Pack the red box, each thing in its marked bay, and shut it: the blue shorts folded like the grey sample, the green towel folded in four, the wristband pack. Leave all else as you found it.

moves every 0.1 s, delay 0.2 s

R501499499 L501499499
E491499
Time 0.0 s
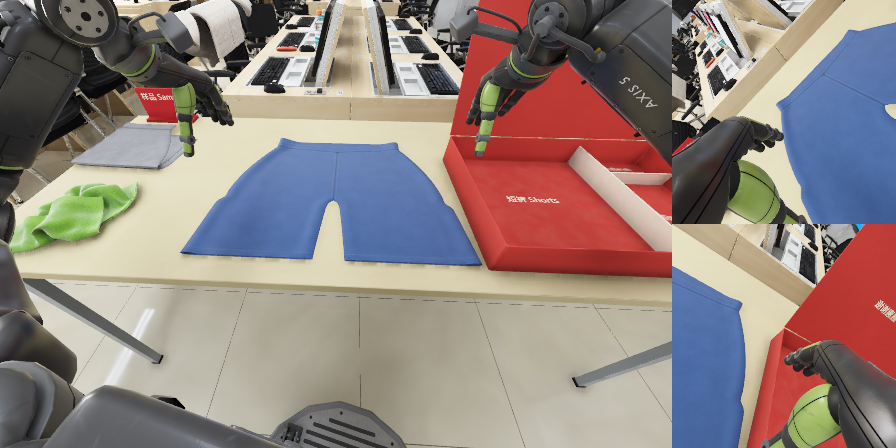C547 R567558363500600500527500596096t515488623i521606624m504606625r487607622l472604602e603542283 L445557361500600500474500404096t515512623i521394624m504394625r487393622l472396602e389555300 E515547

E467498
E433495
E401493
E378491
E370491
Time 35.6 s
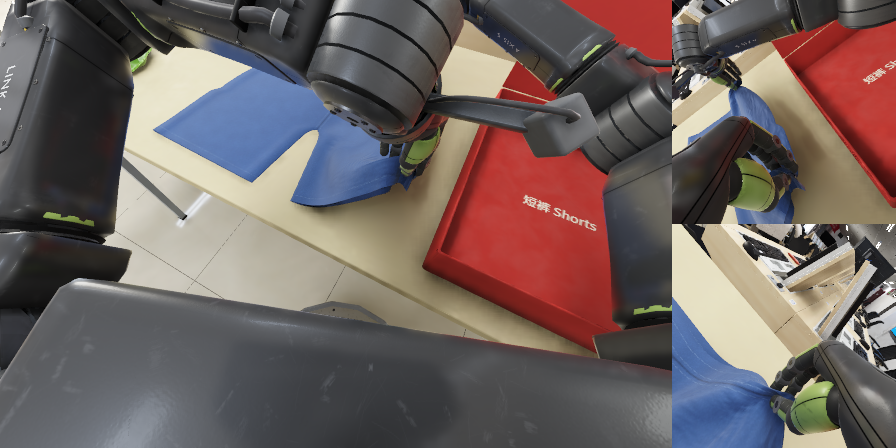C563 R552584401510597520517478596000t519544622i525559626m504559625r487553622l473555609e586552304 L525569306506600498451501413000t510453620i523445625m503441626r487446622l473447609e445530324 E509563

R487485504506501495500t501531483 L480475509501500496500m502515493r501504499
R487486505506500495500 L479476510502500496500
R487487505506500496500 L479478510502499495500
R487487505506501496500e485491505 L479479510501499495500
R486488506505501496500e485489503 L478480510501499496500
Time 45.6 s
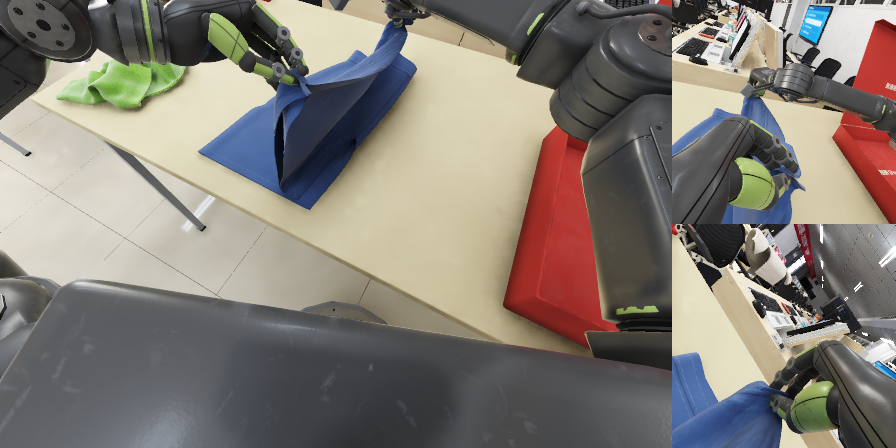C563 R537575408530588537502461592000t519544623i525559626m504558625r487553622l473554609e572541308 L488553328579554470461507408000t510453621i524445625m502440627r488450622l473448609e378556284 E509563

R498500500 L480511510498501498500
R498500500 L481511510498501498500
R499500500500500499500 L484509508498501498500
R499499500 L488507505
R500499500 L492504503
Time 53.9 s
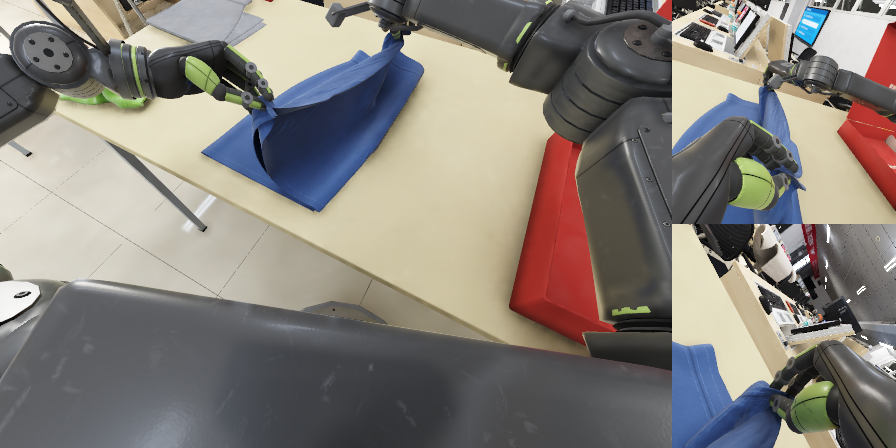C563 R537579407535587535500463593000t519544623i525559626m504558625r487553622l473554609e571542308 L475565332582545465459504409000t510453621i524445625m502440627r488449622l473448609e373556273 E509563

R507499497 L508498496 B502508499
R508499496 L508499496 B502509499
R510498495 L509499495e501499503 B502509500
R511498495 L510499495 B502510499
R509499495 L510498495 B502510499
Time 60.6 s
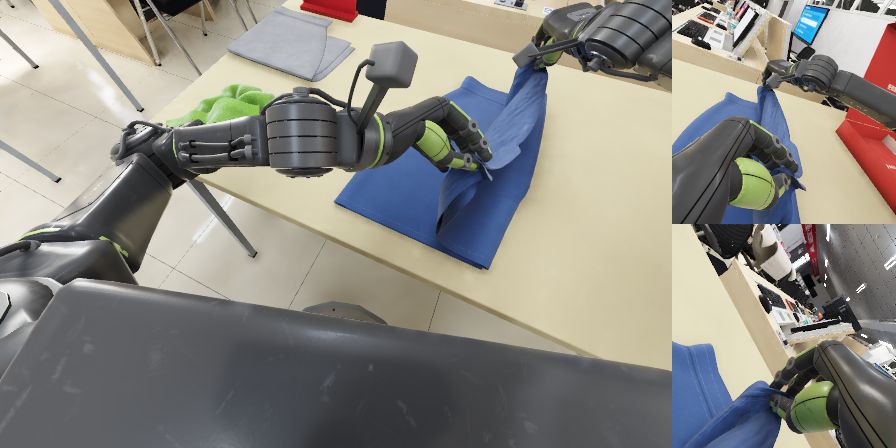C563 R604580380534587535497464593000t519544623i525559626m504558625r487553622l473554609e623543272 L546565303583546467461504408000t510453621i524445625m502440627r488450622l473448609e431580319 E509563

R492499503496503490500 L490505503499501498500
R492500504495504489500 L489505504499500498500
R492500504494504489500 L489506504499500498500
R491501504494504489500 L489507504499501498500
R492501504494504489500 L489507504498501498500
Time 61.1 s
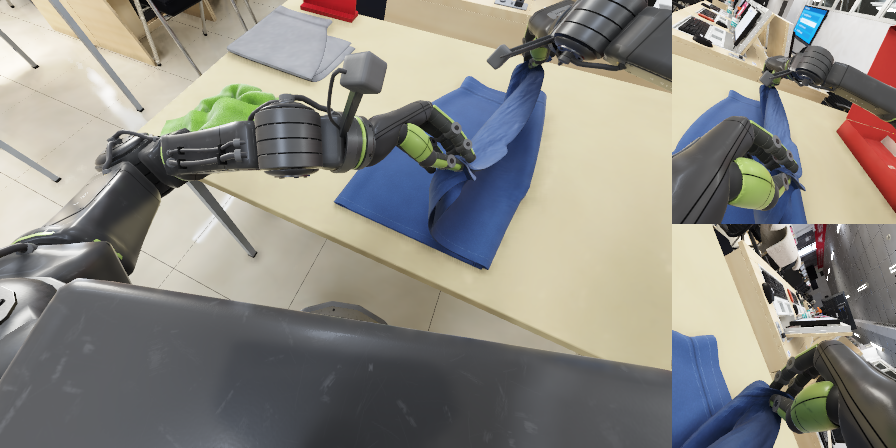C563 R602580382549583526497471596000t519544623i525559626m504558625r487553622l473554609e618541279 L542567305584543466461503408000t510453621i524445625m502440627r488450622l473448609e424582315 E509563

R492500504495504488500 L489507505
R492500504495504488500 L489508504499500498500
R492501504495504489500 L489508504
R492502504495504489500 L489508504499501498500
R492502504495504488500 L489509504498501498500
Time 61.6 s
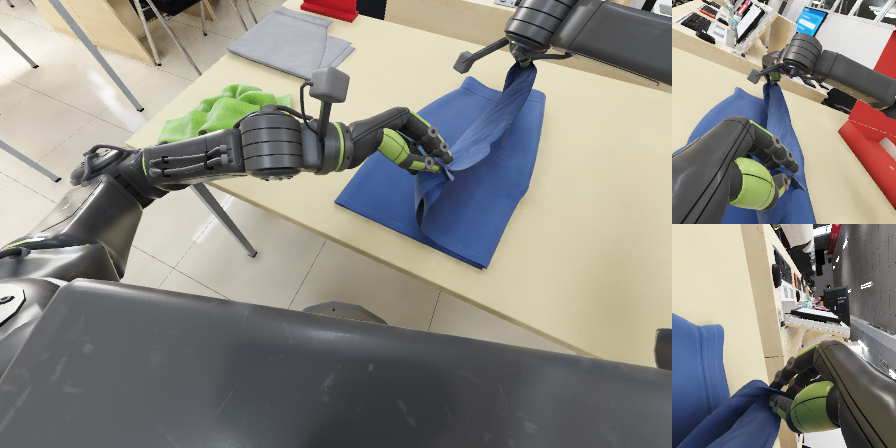C563 R599580384567573513500482598000t519544623i525559626m504558625r487553622l473554609e609539289 L537572308585539464460502408000t510453621i524445625m502440627r488450622l473448609e416585310 E509563

R493503504495504488500 L490510504498501497500
R493504504496505488500 L490510504498502497500
R493505504496505488500e473500515 L489510504498502497500
R493505504496504488500e471498515 L489510504498501497500
R494504504496504488500e472502513 L489511504498501497500
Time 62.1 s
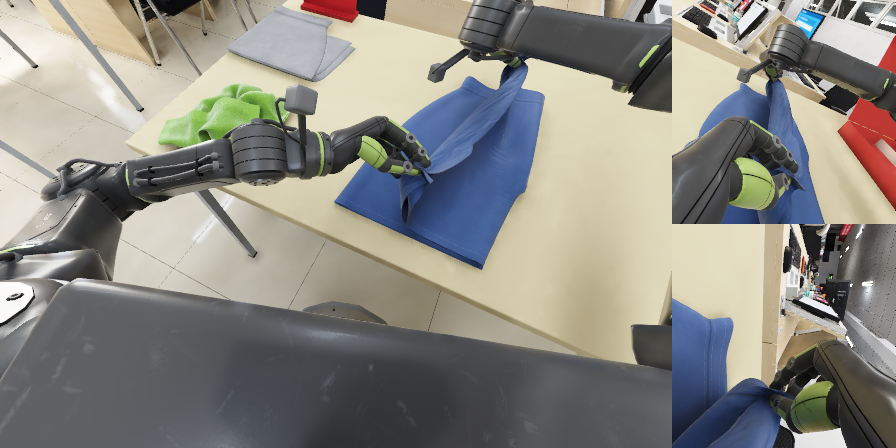C563 R596582386582557501505491599000t519544623i525559626m504557625r487553622l473554609e596539299 L531577311586534461458501409000t510453621i524445625m502440627r488449622l473448609e407586304 E509563

R494505504496504489500 L490512504498501498500
R495505504497503490500 L491511503498502498500
R496504503498503491500 L493508502499502498500
R498503502498502494500t501531482 L495506501
R498501501499501496500 L496504500499500499500
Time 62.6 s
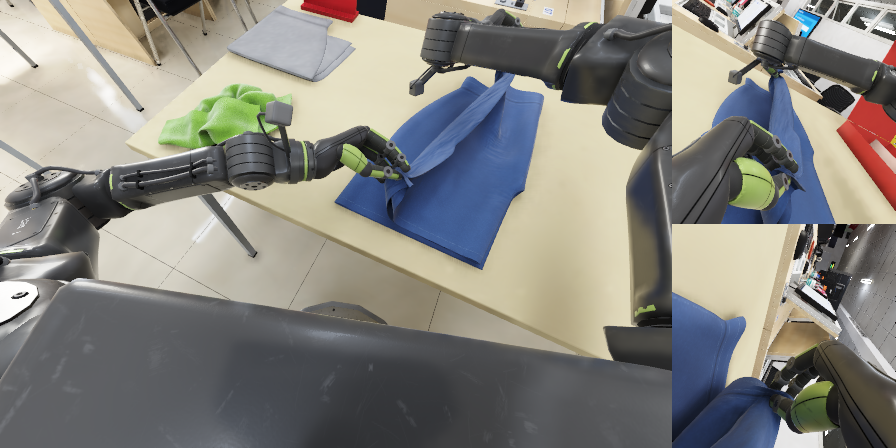C563 R592584388592539490512497599000t519544623i525559626m504557625r487553622l473554609e582541305 L526583313586527458456500410000t510453621i524445625m502440627r488448623l473448609e400584299 E509563

hold
hold
R502499499500500500500
hold
hold
hold
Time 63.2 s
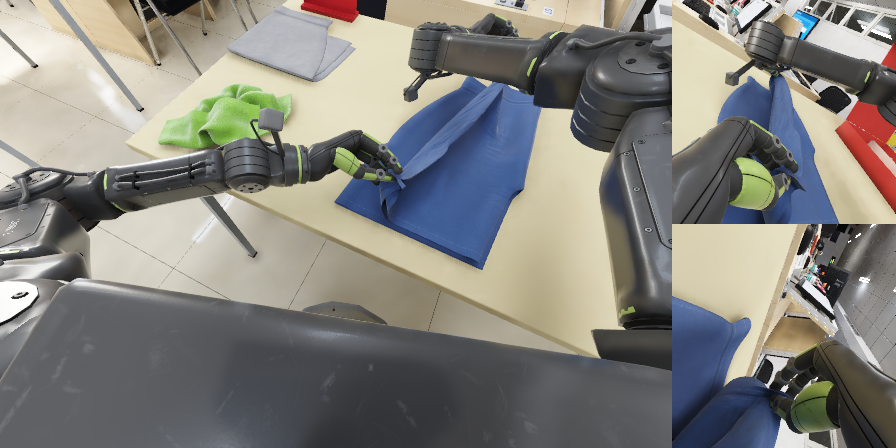C563 R591585388594532487514498599000t519544623i525559626m504557625r487553622l473554609e577544307 L524585314587525457455500410000t510453621i524445625m502440627r488448623l473448609e398583298 E509563

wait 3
R499501498499500499500 L498502499499500499500
R496503496499499497500 L494506499498500497500
R494505495498499496500 L493508499498501496500
R494504495498500496500 L493508499498501496500
R495504495498500496500 L493507500498500496500
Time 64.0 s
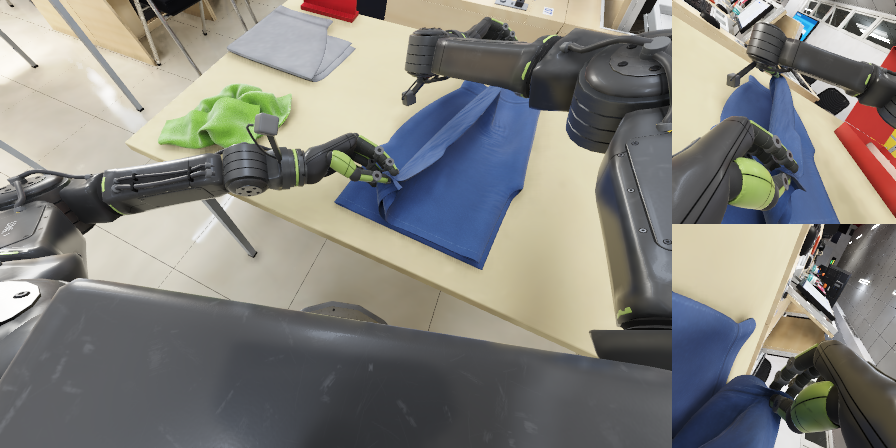C563 R590586388595529487514499599000t519544623i525559626m504557625r487553622l473554609e576544307 L523586314587523457455500410000t510453621i524445625m502440627r488448623l473448609e396583297 E509563

R495504495498500496500 L494507500498500496500
R497503497 L496505499
L499501499499500499500
hold
hold
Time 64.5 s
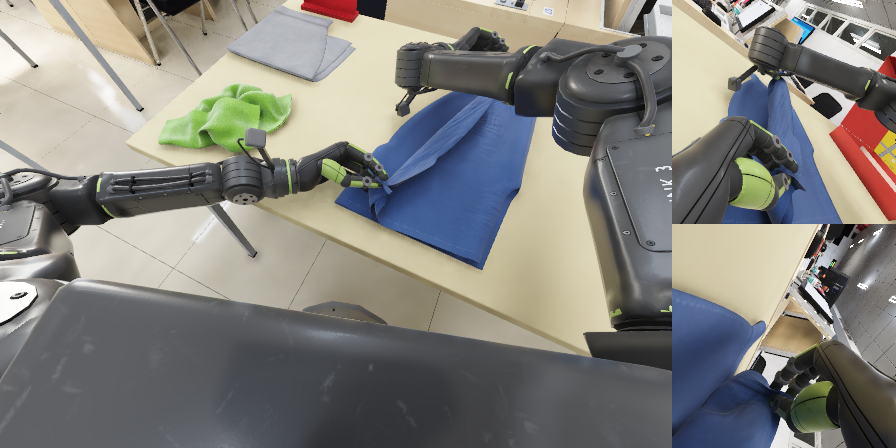C563 R588588386596522486514502599000t519544623i525559626m504557625r487553622l473554609e574546308 L520590315588515455455500411000t510453621i524445625m502440627r488449622l473448609e394580295 E509563

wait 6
R498498499 L499498500501500501500
R496498500t500523488i495483493m500493497r500502500l500502500 L497498502t508480490i496514494m502512495r500502498l500498500
R496497500t497505497i495493497m500499499r500506500l500506500 L497497503501500502500t506498499i498503498m502504497r500495499l499494500
R497498500t496490501i497501499m500504500r500508500l499509500 L497497502t505512503i498496500m502500498r500490500l500491500
R497497501t497485502i498505500m500507501r500508500l500508500 L497497501501500502500t506517503i499492500m501496498r500492499l500489500
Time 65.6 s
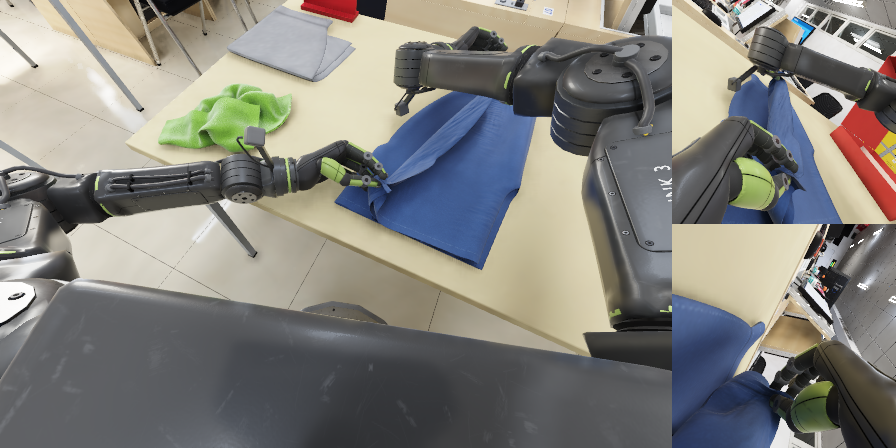C563 R587588386596522486514502599000t519544623i525559626m504557625r487553622l473554609e573546308 L519590316588515455455500411000t510453621i523445625m502440627r488449622l473448609e393579296 E509563

R497498501t498486502i499505500m500506501r500506500l500507500 L497497502501500502500t506515503m500497499r500493500l500493500
R497498500t499488501i499506500m500505500r500506500l500506500 L498498502501500502500t502511501i500492500m500494500r500493500l500493500
R497499500t500494500i500504500m500504500r500506500l500506500 L498497501501500502500t500506500m500495500r500493500l500494500
R498498500t500498500i500503500 L498497501501500502500t499503500
R498498500t500498500i500504500m500504500r500504500l500504500 L498497501501500502500t499503500i500497500m500496500r500496500l500495500
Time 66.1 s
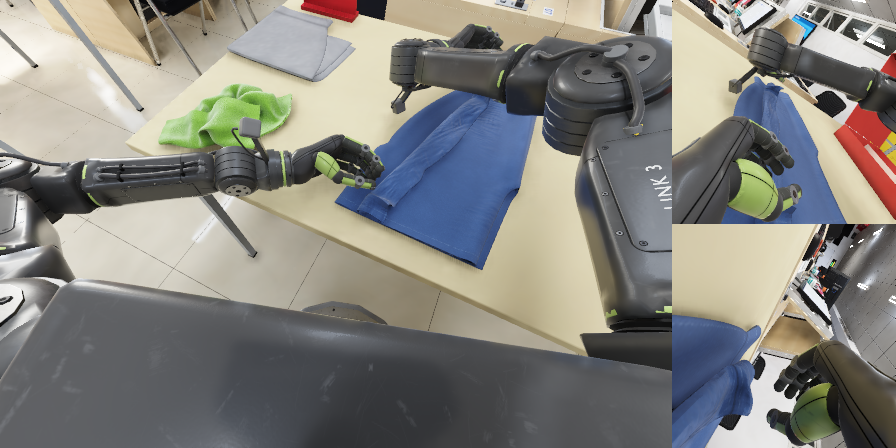C563 R585587387596522486514502599019t515530625i521563625m504564626r487563622l472565609e571546309 L518589317588519456455500411018t516470624i521437625m504437625r488438621l472436609e392574297 E509563

R498498500t500499500i500503500 L498497501l500497500
R499498500 L498497500501500501500t500501500
hold
R500499499
hold
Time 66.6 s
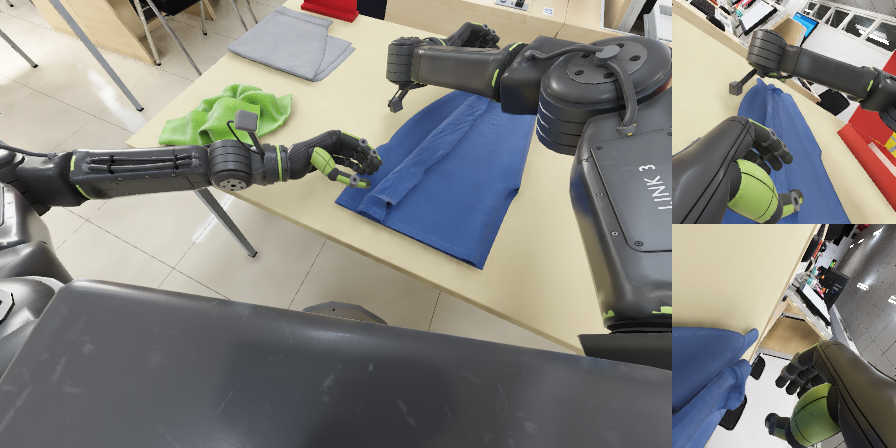C563 R584587388596522486514502599029t515525624i521569625m504569625r487570622l472571609e569546309 L516588318587522456455500411030t515476624i521431625m504430625r488430621l472428609e391570298 E509563

hold
hold
R498497500501500502500t500499500r500501500l500501500 L499497501501500503500t500501500i500499500r500499500l500499500
R494494502502500503500t500498500i500502500m500502500r500502500l500502500 L496494503502500505500t500502500i500498500m500499500r500498500l500498500
R490490503503500505500 L493491505504501507500
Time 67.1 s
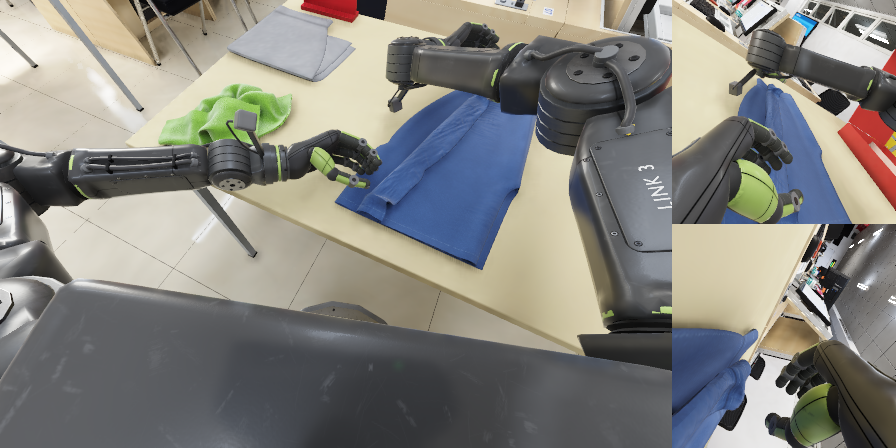C563 R583587388596522486514502599029t515525624i521569625m504569625r487570622l472571609e569546309 L516588318587522456455500411030t515476624i521431625m504430625r488430621l472428609e391570298 E509563

R487489504503500507500t500497500i500503500m500503500r500502500l500503500 L491488507505501509500t500503500i500498500m500497500r500498500l500498500
R486487505504500508500 L490485510506500511500t500502500
R485485504505500509500t500497500i500502500m500502500r500503500l500503500 L491485511506500513500t500503500i500497500m500497500r500497500l500497500
R487484503505500510500 L492484511507500513500i500498500r500498500
R491484501505500510500t500497500i500502500m500502500r500503500l501502500 L493483511507500514500t500502500i500497500m500498500r500497500l500497500e508451500
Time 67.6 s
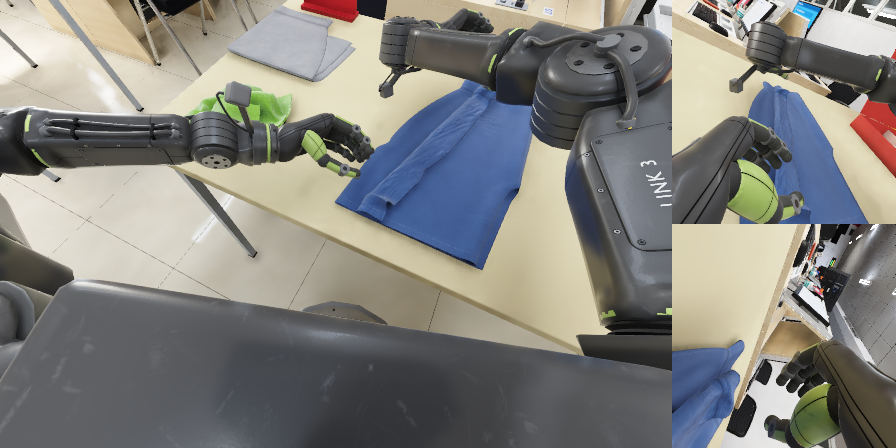C563 R577583390594533487514498599035t515522624i521572625m504572625r487572622l472575609e566544309 L511584322583538458455500411035t515478624i521428625m504428625r488428621l472426609e389552300 E509563

R495485499505500511500 L495483511507500514500e507467499
R497484498505500511500t500498500i500502500m500503500r500502500l500502500 L498482510507501514500t500502500i500498500m500498500r500498500l500498500e505482500
R498485497506500511500 L499483510507501513500
R498485496506500512500t501498500i500502500m500502500r500502500l500502500 L500483510507500513500t500503500i500498500m500498500r500498500l500498500
R499485496506500512500i500502500l500502500 L501483511507500513500
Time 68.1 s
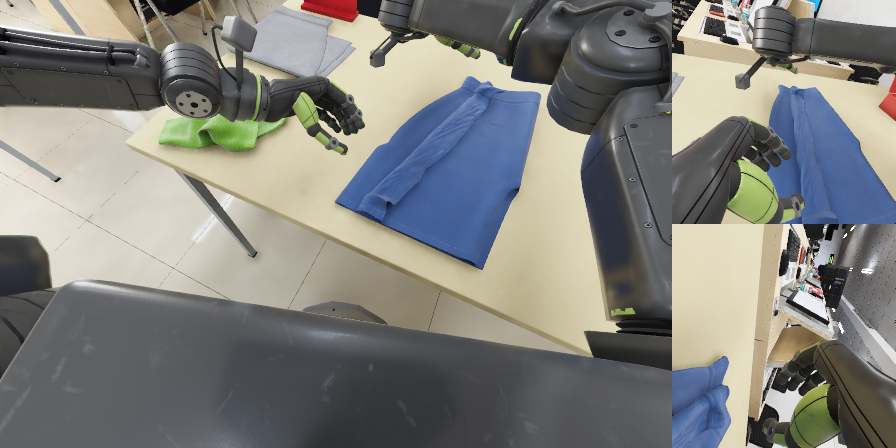C563 R572576391585551491515492599041t514519624i521575625m504575625r487576622l473577609e569538308 L507577329570562464455500411041t515481624i521425625m504425625r487424622l472422609e392531301 E509563

R500484496506500512500t500497500i500502500m500502500r501502500l500502500 L502483512507500513500t500502500i500498500m500498500r500498500l500498500
R500486495506500512500t500498500i500502500 L503484512506500513500
R500486495506500512500t500498500i500502500r500502500l500502500 L505484512506500513500t500502500i500498500m500498500r500498500l500498500
R500487495505500511500 L506486510506500512500
R500489496504500509500t500499500m500501500 L506488508505500510500
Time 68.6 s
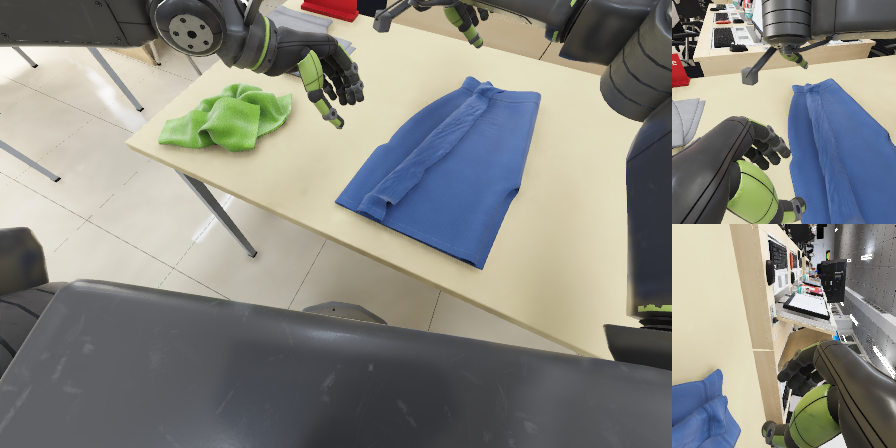C563 R571570390573568498517485597046t515516624i521577625m504578625r488578622l472580609e578532305 L506570336554580473455500411046t515484624i521423625m504423625r487422621l472420609e398521302 E509563

R500492496503500506500 L504491506504500507500
R500494497502500504500 L503494504503500504500
L502496502502500502500e506493500
hold
L500499499
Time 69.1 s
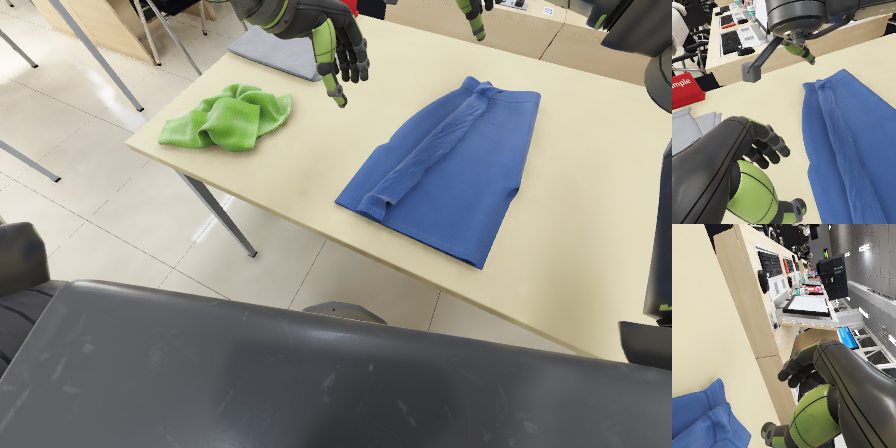C563 R569565389561579504520480596049t515515624i521579625m503579625r487580622l472582609e583530303 L507565342538590481455500411049t515485624i521421625m504421625r487420621l472418609e405513304 E509563

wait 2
R501499499
hold
L500500499
hold
L500499499
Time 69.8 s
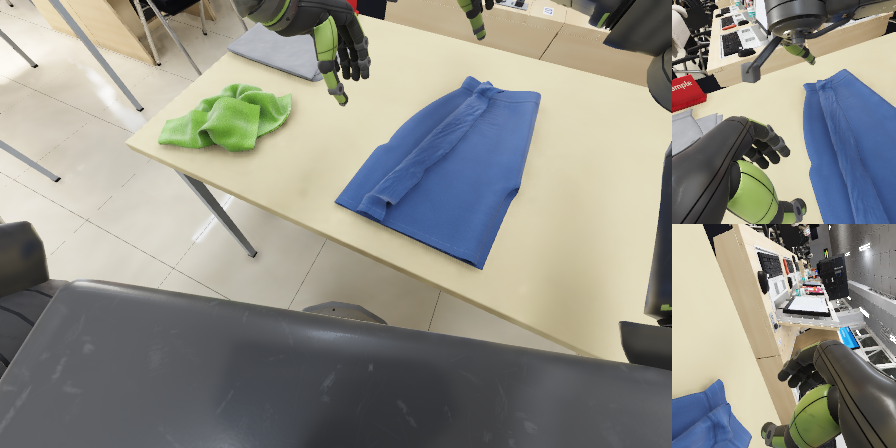C563 R570564389561579504520480596049t515515624i521579625m503579625r487580622l472582609e584530303 L507564342538591481455500411049t515485624i521421625m504421625r487420621l472418609e406512304 E509563

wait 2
R505499496501500502500 L504501499501501502500
R510499492501499503500 L509503500501501503500t501498500i500501500r500501500l500501500
R516498488502498505500 L516506500502502504500t500499500m500501500
R520498485502497507500 L521508500504503506500t500499500m500500501r500502500l500502500
R525498482503496509500 L526511500505504507500t500495500i500502500m500501500
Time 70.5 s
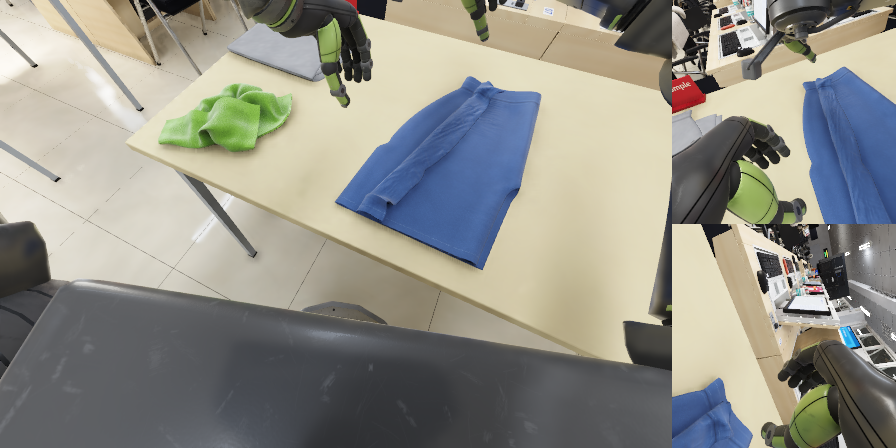C563 R572565387559581505520479596049t515515624i521579625m503579625r487580622l472582609e587529301 L509566342535592482454500411049t515485624i521421625m504421625r487421621l472419609e409511305 E509563

R528498481503496510500 L528512501506504508500t500498500i500502500m500503500r500502500l501502500
R530498481503496510500 L529513501506503508500t501494499i500503499m500502499e540491511
R529498482503495509500 L528514501505503508500t500499500i500502500m500503500r500502500l500502500e541492509
R529499482503495509500 L528515501505504508500t500496500i500502500m500501500
R530499483503496510500 L528515501506504508500t500502500i500499500m500499500r500502500
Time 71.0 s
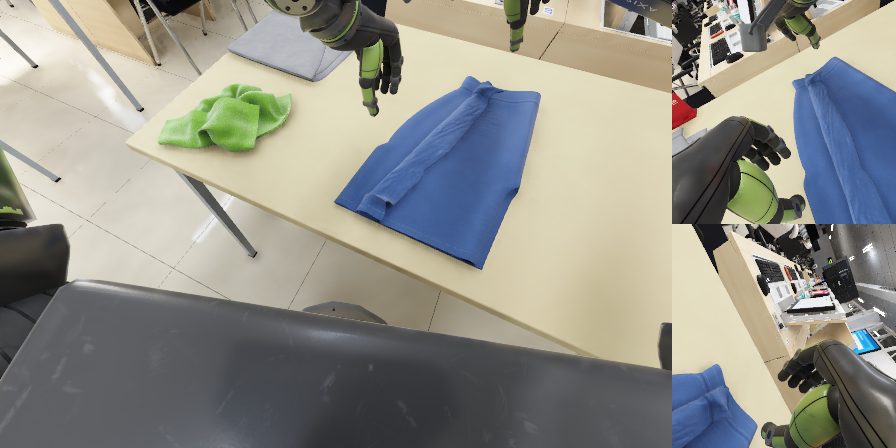C563 R584565379545588513517477596049t515515624i521579625m503579625r487580622l472582609e607531289 L521572344522597488449501414042t515481624i521424625m504423625r487423622l473421609e425507311 E509563

R530499484502498510500 L528514501506504507500t500496500i500502500m500501500r500501500l500501500
R530499485501499510500 L528515500506504507500t500502500i500501500e536512510
R531500486501500510500 L529515501506504507500e537515509
R532502487501501510500 L531515501506503506500
R533503488500502510500 L531515500506503506500
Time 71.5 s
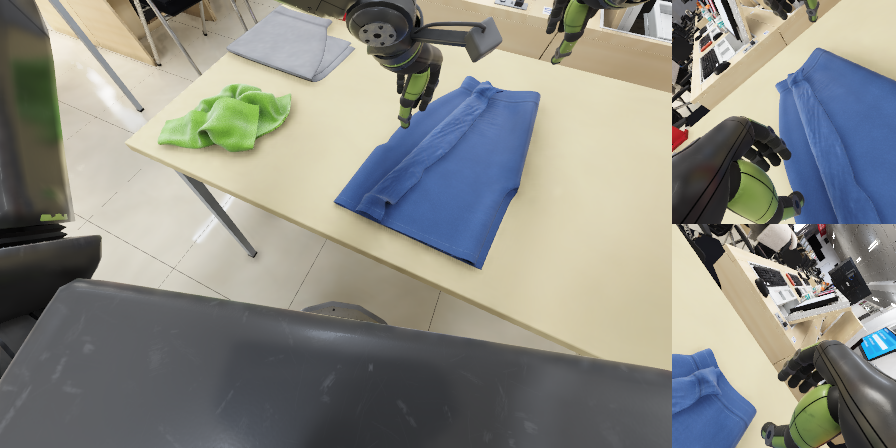C563 R598565371529594520515475596049t515515624i521579625m503579625r487580622l472582609e622536272 L534580345508600496443501418038t515478624i521426625m504424625r488425622l472423609e446508316 E509563

R533504488500503510500 L530516500506504506500e537516502
R529505489500503509500 L524518501506504505500e530522504
R525504490501502508500 L518520500505504505500e524525505
R519503491501501506500 L511520500503502503500e516527506
R513503493 L506519500e508526507
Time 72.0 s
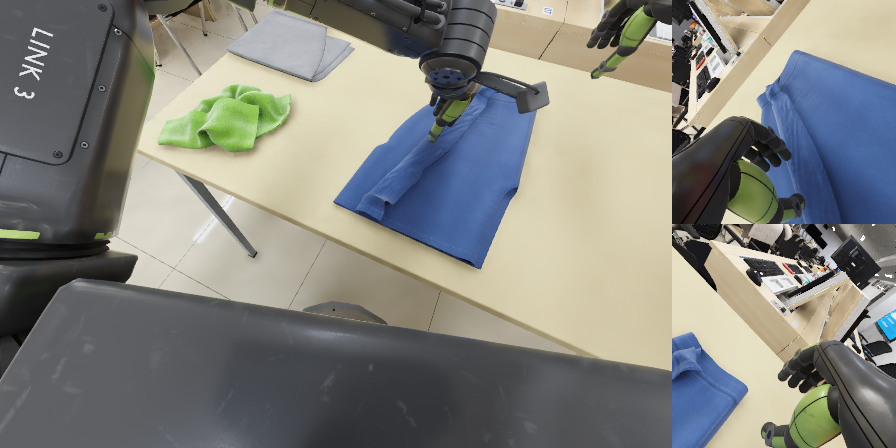C563 R617568364510597520523478595049t515515624i521579625m503579625r487580622l472582609e629540259 L552590347494599508436503423039t515480624i521426625m504425625r488425622l472423609e466517318 E509563

R507502495 L502516500e503522506
R504500497 L500511500e502515504
Le501508502
R500499498 L499500499
L499499499
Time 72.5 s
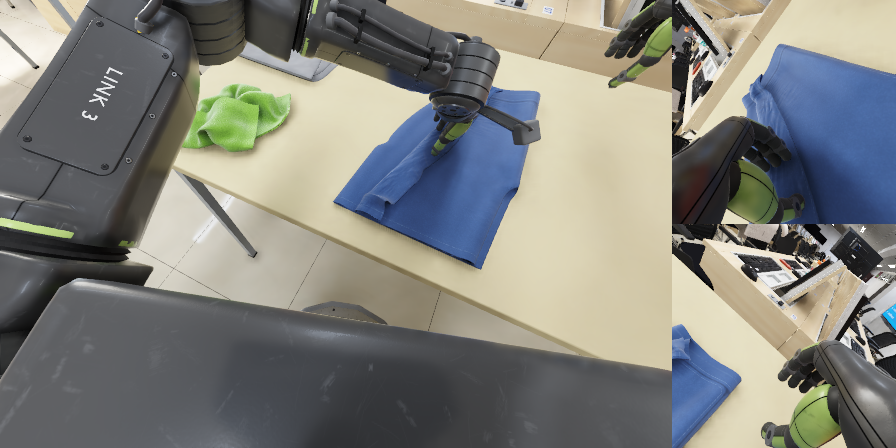C563 R624570361505598521525479594049t515515624i521579625m503579625r487580622l472582609e631542254 L556600347492599511434503425039t515480624i521426625m504425625r488425622l472423609e470528321 E509563

hold
hold
hold
R497498500 L498498500
R496498500
L498498500
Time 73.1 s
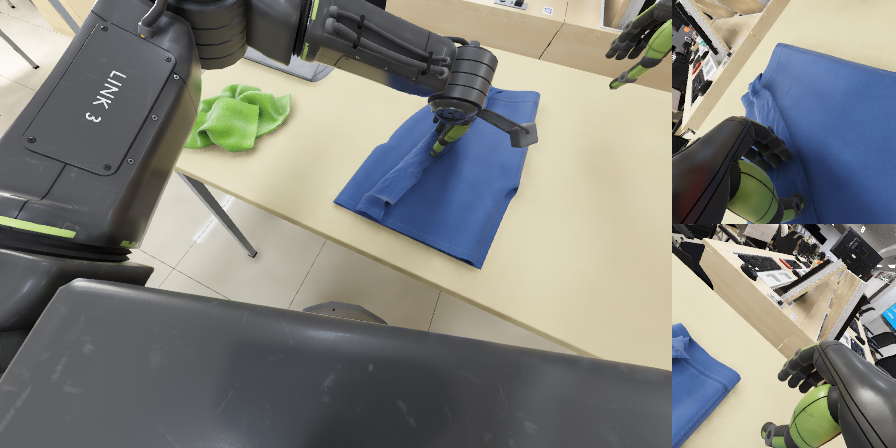C563 R624570361505598521525479594049t515515624i521579625m503579625r487580622l472582609e631542254 L556600347492599511434503425039t515480624i521426625m504425625r488425622l472423609e470529321 E509563

hold
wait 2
L499500499
L499501499
L499501499
L499501500
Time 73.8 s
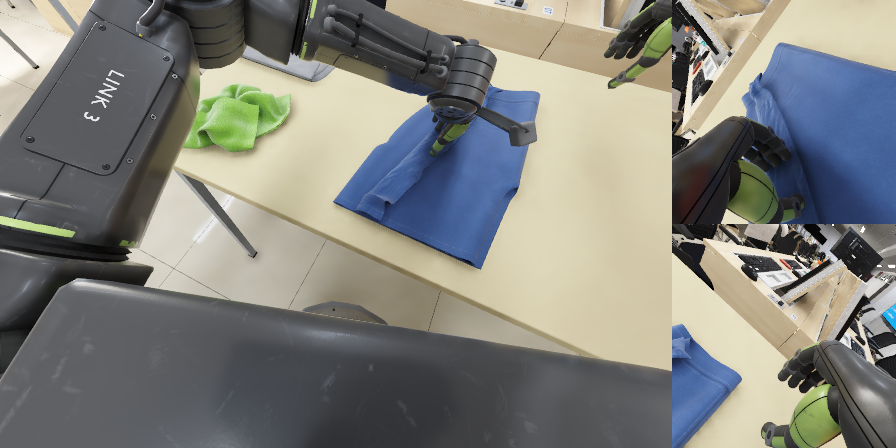C563 R623570361505598521525479594049t515515624i521579625m503579625r487580622l472582609e631542254 L555600347492599511435503424039t515480624i521426625m504425625r488425622l472423609e469529321 E509563

L499502500
L498502500
L498501499
L498501499
L499502500
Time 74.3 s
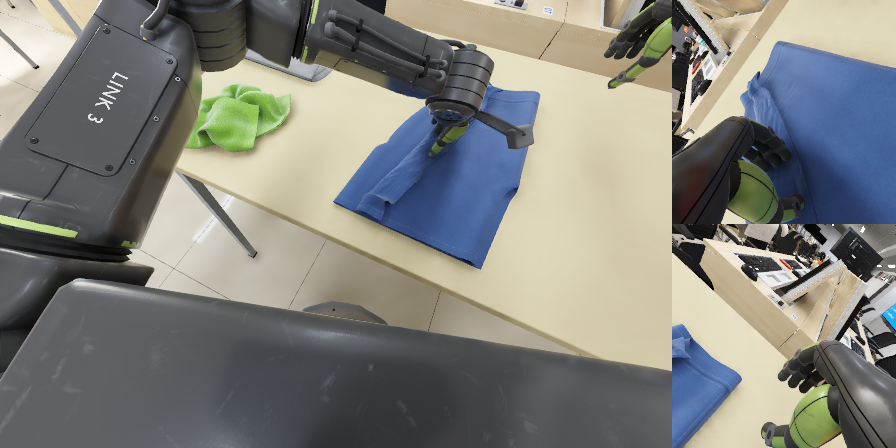C563 R623570361505598521525479594049t515515624i521579625m503579625r487580622l472582609e631542254 L555601347492599511434503425039t515481624i521426625m504425625r488425622l472423609e470530321 E509563

L499502500
L499502499
hold
Li500499500
hold
hold
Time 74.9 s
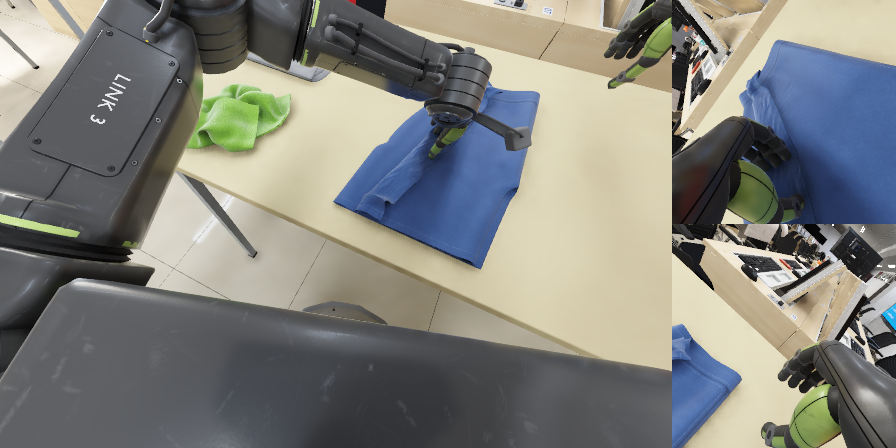C563 R623570361505598521525479594049t515515624i521579625m503579625r487580622l472582609e631542255 L555602348492599511434503425039t515481624i521426625m504425625r488425622l472423609e470530322 E509563

Li500499501
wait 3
Lt500500501i500501500m500501500r500501500l500501500
Lt500496500i500503500r500507500l500507500
Lt501488498i500507498m500503499
Lt502480496i500511498m500505499r500506500l500506500
Lt501485497i500509498r500503500
Lt501485496i500509498m500506499r500503500l500503500
L498501499t500494498i500506499r500504500l500504500
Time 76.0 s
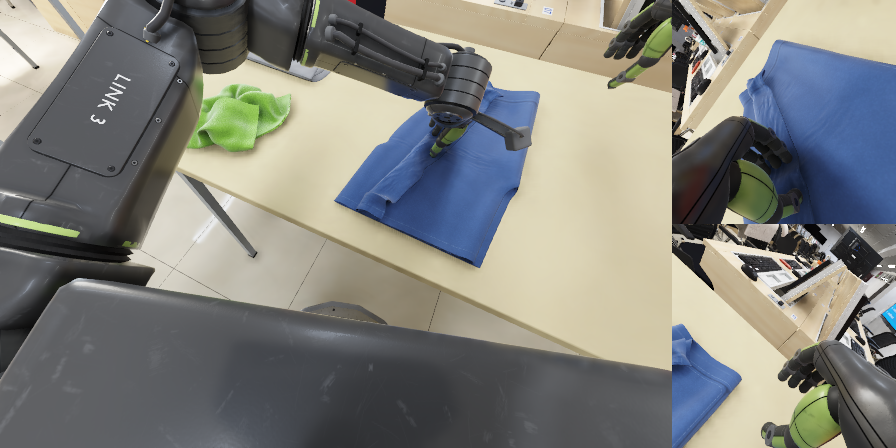C563 R623570361505598521525479594049t515515624i521579625m503579625r487580622l472582609e631542255 L555602348492599511434503425026t515472623i521432624m504428624r488432622l472430609e470530322 E509563

Lt500500501i500503500m500503500r500504500
Lt500505502i500501501m500501501r500504500l500504500
L499501499t500506502i500500501
Lt499505502r500503500l500503500
Lt499505501r500501500l500501500
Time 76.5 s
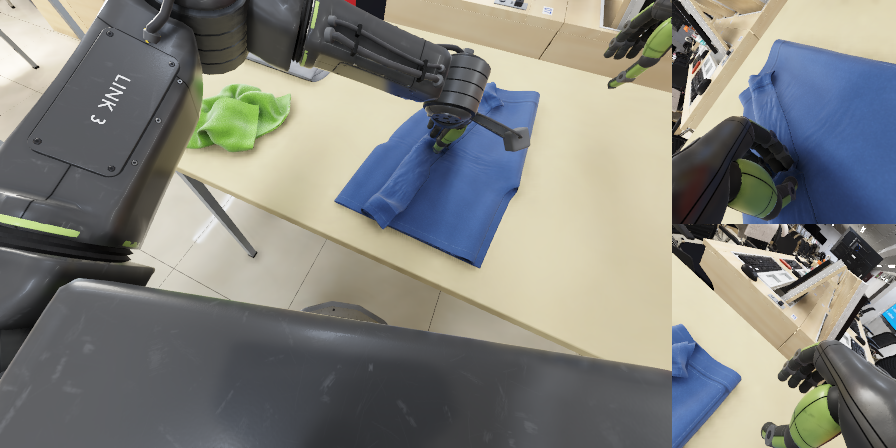C563 R623570361505598521525479594049t515515624i521579625m503579625r487580622l472582609e631542254 L555602348492599511434503425011t516462621i521438624m504434624r488436622l472434609e470530322 E509563

Lt499506502i500497501m500499501r500497500l500497500
L498502499t499508502i500495501m500498501r500494500l500493500
Li500494501r500494500
Lt500507501i500494501r500496500
L498501499t500508501i500494501
Lt500509501i500494501m500499500
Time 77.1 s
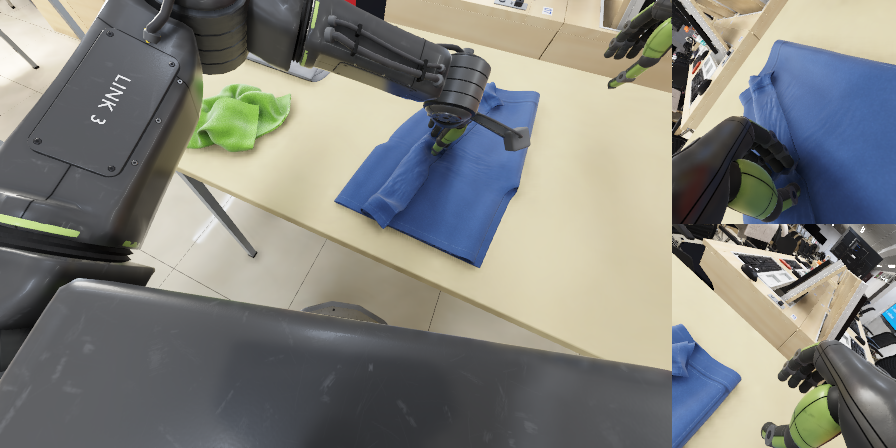C563 R623570361505598521525479594049t515515624i521579625m503579625r487580622l472582609e631542255 L555602348492599511434503425018t515469624i521436625m504433625r487434622l472431609e470531322 E509563

Lt500505501i500497501m500501500r500501500l501501500
Lt500498500i500501500r500506500l501506500
Lt501490498i500505499m500503499
Lt501484496i500508498m500504499l500504500
Lt502485496m500504499
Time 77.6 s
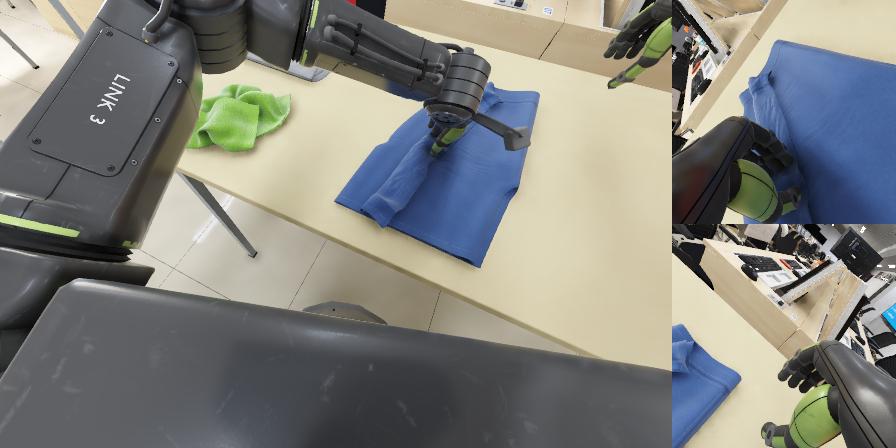C563 R623570361505598521525479594049t515515624i521579625m503579625r487580622l472582609e631542255 L555602348492599511434503425023t515472624i521434625m504433625r487435622l473434609e470530322 E509563

L499501499t502481493i500511497m500506498r500501500l500501500
Lt501487495r500502500l500502500
L499501499t501492497i500508498m500504499r500503500
Lt501497499i499506498r500503500l500503500
Lt501494498i499508498
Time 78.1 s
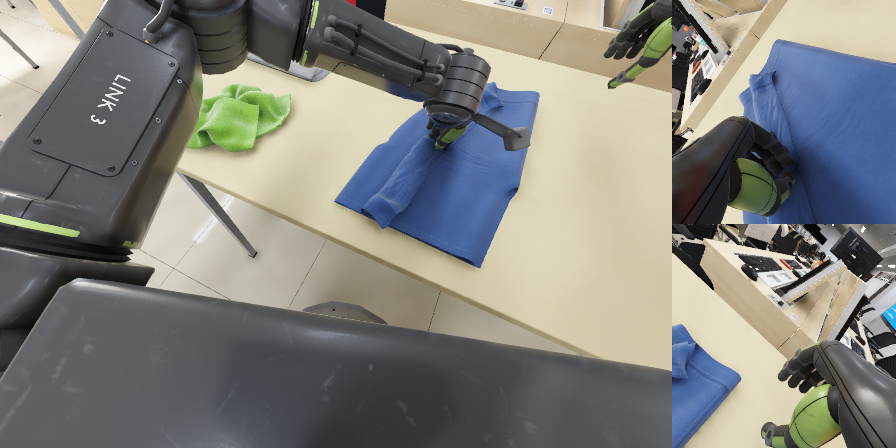C563 R623570361505598521525479594049t515515624i521579625m503579625r487580622l472582609e631542254 L555602348492599511435503424001t516456620i521439624m504439623r487439622l473438609e470531322 E509563

Lm500502500r500502500
Lt502484493i500513496m500505499l500501500
L498502499t503481491i500514494m501506498l500501500
Lt504478488i499517493m501507497r500502500l500502500
L499502498t504477488i498518493m501507497
hold
L499501499500500501500t504477488i499519493m500507498r500501500l500501500
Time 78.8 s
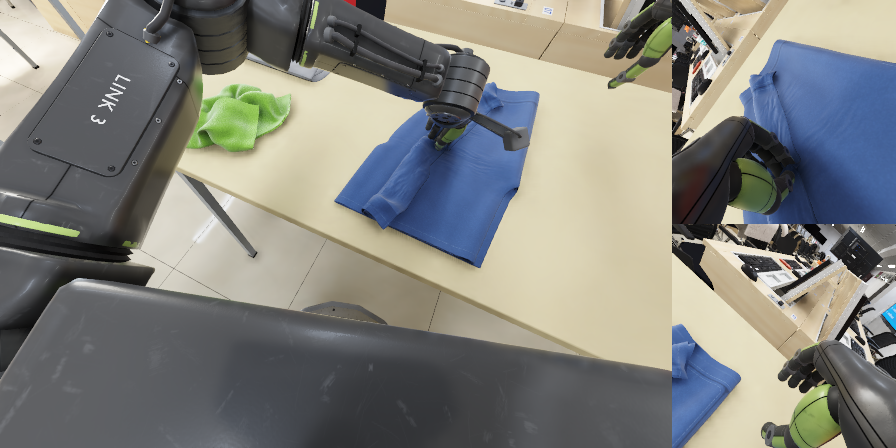C563 R623570361505598521525479594049t515515624i521579625m503579625r487580622l472582609e631542255 L555602348492599511435503424000t516455620i521440625m504442623r487443622l472441609e470531322 E509563

Lt504476487i500520492m500508497r500502500l500501500
R499499500 Ll500502500
L498502499i500521492
Lm500508497
Lr500501500
Lt505475486r500502500l500501500
L499499499500500500500t505474486i501522491m501508497
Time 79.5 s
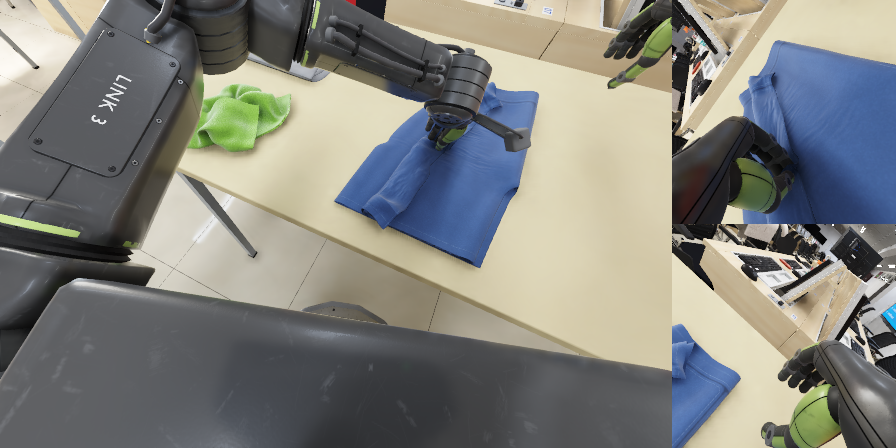C563 R623570361505598521525479594049t515515624i521579625m503579625r487580622l472582609e631542255 L555602348492599512434503425000t515454621i519440625m504443624r487445622l472444609e470531322 E509563

L498498500499500499500
L497497501498500498500e493506503
L496493501496500495500m501509496l500501500e487511506
L495488502494500493500t503474485r500501500e482511507
L494485504493499491500m500509496e480507506
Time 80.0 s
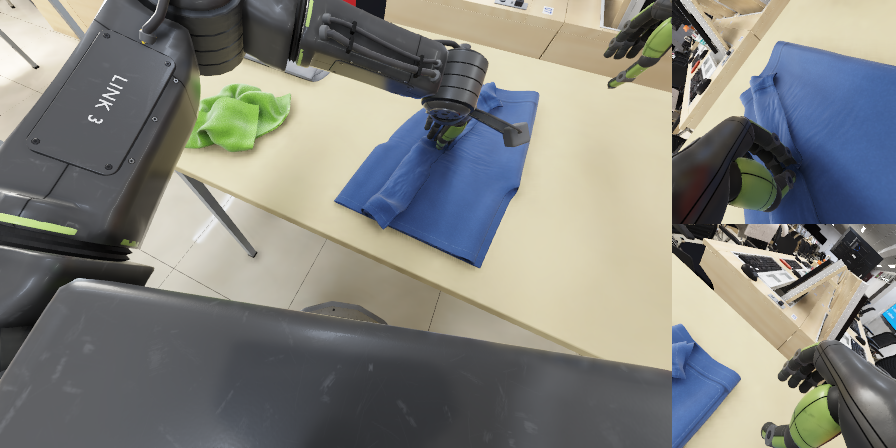C563 R623570361505598521525479594049t515515624i521579625m503579625r487580622l472582609e631542255 L555602348493599510434503425000t517454621i523440626m504443624r487447622l472445609e468531322 E509563

L494485504492499490500e479506505
L493487504491500489500e477506504
L493490505490500489500
L492491506490500488500
L492492506491500488500
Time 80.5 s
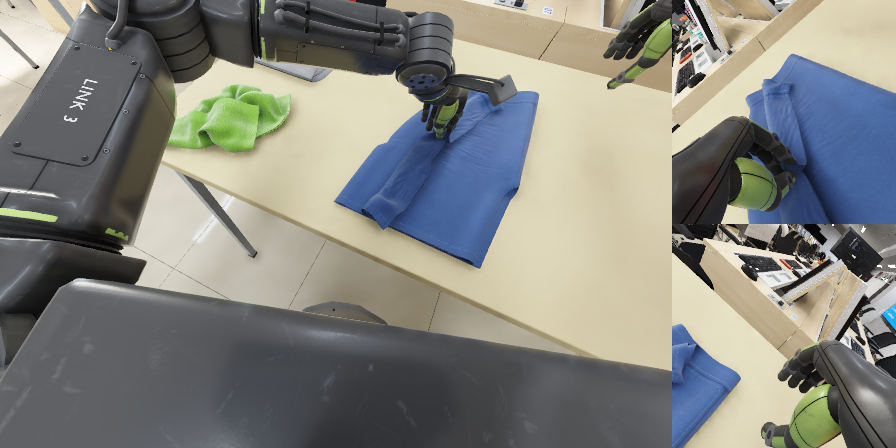C563 R623570361505598521525479594049t515515624i521579625m503579625r487580622l472582609e631542254 L553595349512599494435503424000t517454621i523440626m504444624r487448622l472446609e457535325 E509563

L491494506491500489500
L492495505491500489500
L491495506491500489500
L491497506491500489500
L491498506491499489500
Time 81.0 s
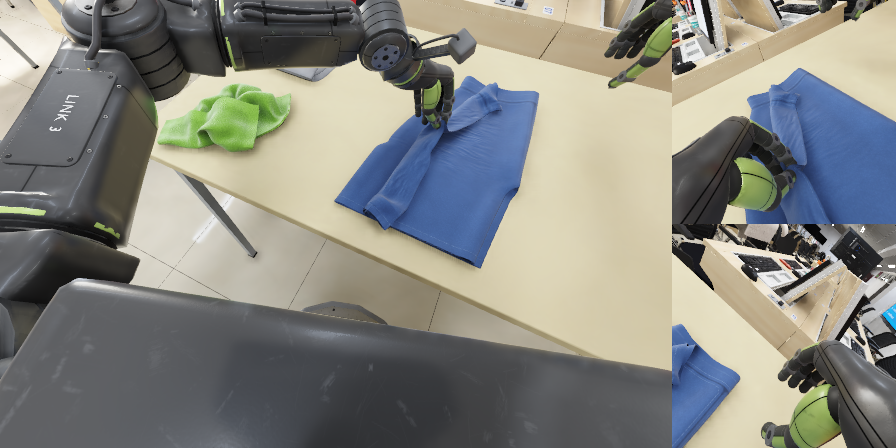C563 R624570361505598521525479594049t515515624i521579625m503579625r487580622l472582609e631542254 L550592352532592477436503423000t517454621i523440626m504444624r487448622l472446609e445542327 E509563

L491499506490499489500
L491500506490500489500
L491501505491500489500
L491501505491500489500
L491501505491500489500
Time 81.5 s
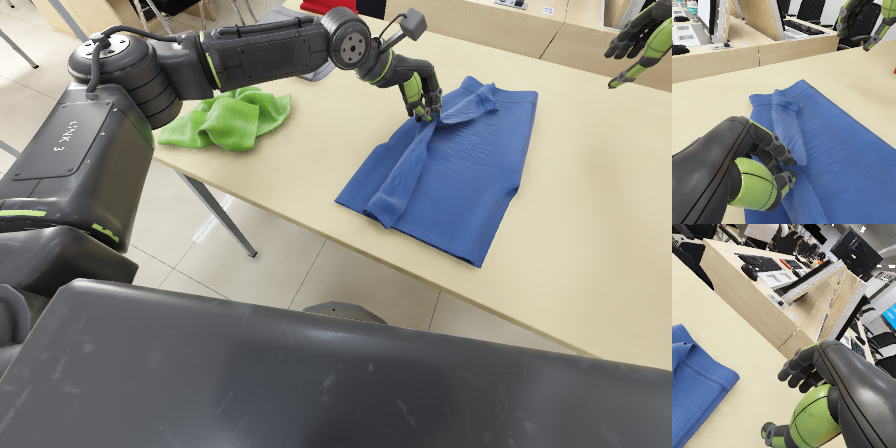C563 R624570361505598521525479594049t515515624i521579625m503579625r487580622l472582609e631542254 L547591355549578461437502423000t517454621i523440626m504444624r487448622l472446609e437554326 E509563

L491502506491499489500
L491502506491499489500i496522491
L491503505491500488500e497524493
L491504505491500488500m501508496
L492503505491500490500t505474485
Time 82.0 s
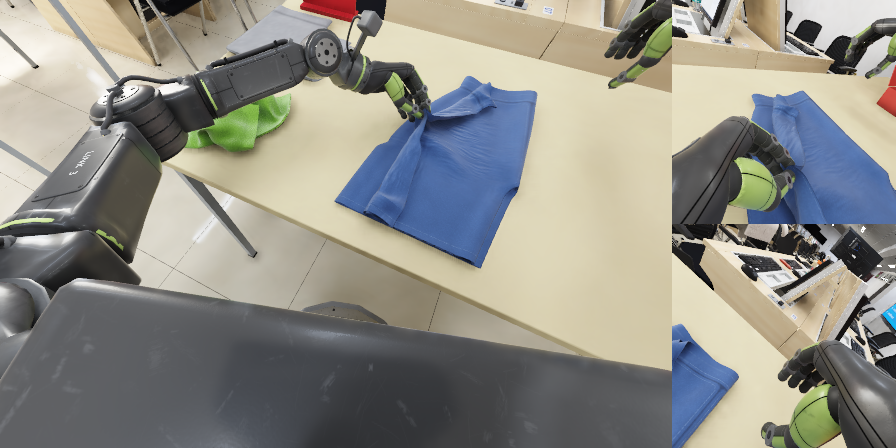C563 R624570361505598521525479594049t515515624i521579625m503579625r487580622l472582609e631542254 L544591357564558450437502422000t515454621i517440626m504445624r487448622l472446609e432567323 E509563

L493503504492500491500
L495502502494500493500
L496502501496500495500i504524490l500501500
L497500500
L498500500
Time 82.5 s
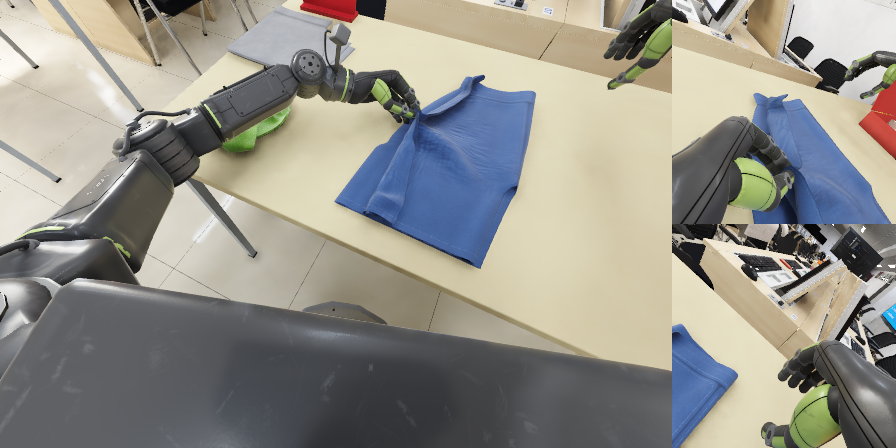C563 R624570361505598521525479594049t515515624i521579625m503579625r487580622l472582609e631542254 L541593359572540443437501422000t515454621i516439626m504445624r487448622l472446609e433578319 E509563

hold
hold
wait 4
L498499498t504475487i503523491l500499500
L497500497t502486494i503518494m500504498r500498500l500497500
L497500497t501503501i504509497m500498500r500494500l500494500
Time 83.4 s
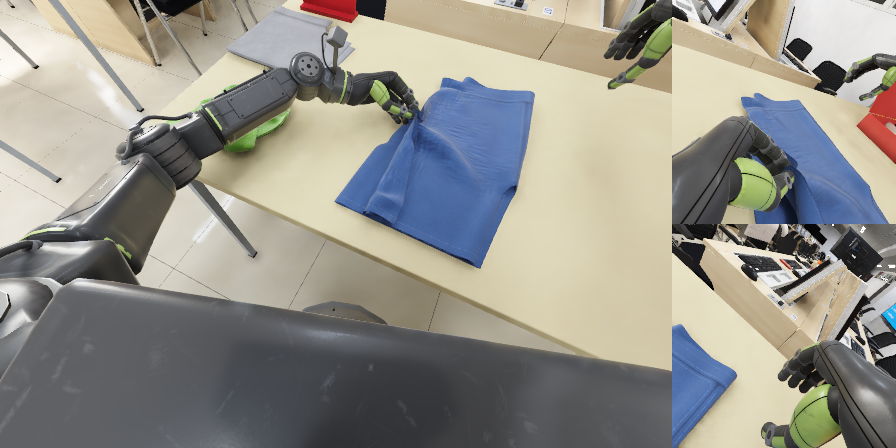C563 R624570361505598521525479594049t515515624i521579625m503579625r487580622l472582609e631542254 L541593360572538442437501422000t515454621i516439626m504445624r487448622l472447609e433580319 E509563

L497500497500499499500t500514503i504501499m500494501r500492499l501493500
L497499497t499515503i503500499m500493501r500493500l500493500
L496499498t499515502i503495500m500493501r500493500l500493500
L496499498t500508501i502495500r500495500l500494500
L497499498t500505500i501494500m500495500r500494500l500494500
